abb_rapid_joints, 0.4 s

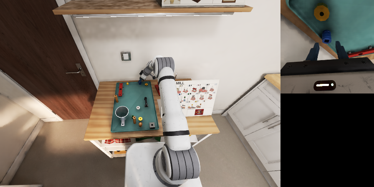R joints -2 64 65 37 44 90, 788 120 917, 19 43 -88, -92 40 0, 45. Torso joints 610. Base. Head -2 50. Camera 0 147 1638, 65 -2 -76, -4 -100 0
MoveAbsJ [-2.0,64.2,65.2,37.3,44.2,89.6], vmax, fine, tool0;
g_MoveTo 45.5;
Set_torso [610.1];
Set_base [0.0,0.0,0.0];
Set_head [-2.1,49.7];

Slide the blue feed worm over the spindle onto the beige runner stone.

MoveAbsJ [-2.0,66.1,64.5,38.1,43.3,88.6], vmax, fine, tool0;
